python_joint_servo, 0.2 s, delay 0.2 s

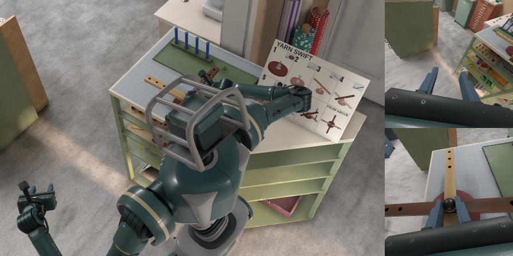R joints -43 69 20 119 -125 26 10, 423 -394 96, 75 20 -64, 27 -96 1, 27. L joints -6 51 22 120 -97 68 -26, 449 326 225, 64 -52 -56, -64 -77 -1, 46. Torso joints 473. Base. Camera -411 543 1598, 38 -44 -81, -75 -66 1
right.servo_j([-0.755, 1.198, 0.346, 2.069, -2.185, 0.456, 0.180])
right.gripper.move(0.027)
left.servo_j([-0.099, 0.886, 0.377, 2.095, -1.695, 1.186, -0.455])
left.gripper.move(0.046)
torso.move(0.473)
base.move(0.000, 0.000, 0.000)

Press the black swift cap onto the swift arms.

right.servo_j([-0.725, 1.197, 0.279, 2.035, -2.194, 0.422, 0.172])
right.gripper.move(0.001)
left.servo_j([-0.090, 0.889, 0.366, 2.092, -1.699, 1.185, -0.449])
